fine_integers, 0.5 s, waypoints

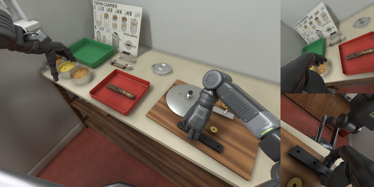R 410 -329 828, 0 0 -100, -90 43 0, 25, tips 15 25 124, 24 66 125, 7 66 125, -10 40 62, -21 39 56. L 467 193 1051, 0 0 -100, -100 0 0, 96, tips 15 12 123, 21 -106 124, 4 -106 125, -13 -107 122, -28 -104 102. Base. Camera 118 -206 1368, 64 20 -75, 23 -97 -7
41007,-32884,82836,-16726,26581,-28,2548,1533,2517,12401,2361,6560,12522,669,6569,12479,-1005,4002,6244,-2079,3915,5600,46661,19263,105095,22220,-22197,-42,9600,1507,1198,12309,2108,-10568,12423,399,-10622,12529,-1253,-10687,12155,-2814,-10439,10221,0,0,0

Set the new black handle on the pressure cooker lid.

41012,-32924,84797,-16594,26667,-80,1094,1632,4269,11929,2243,5596,12268,632,5701,12231,-1017,4020,6157,-2004,3870,5515,46645,19257,105117,22231,-22204,2,9600,1507,1197,12309,2108,-10568,12423,399,-10622,12529,-1253,-10687,12155,-2814,-10439,10221,-48,42,0
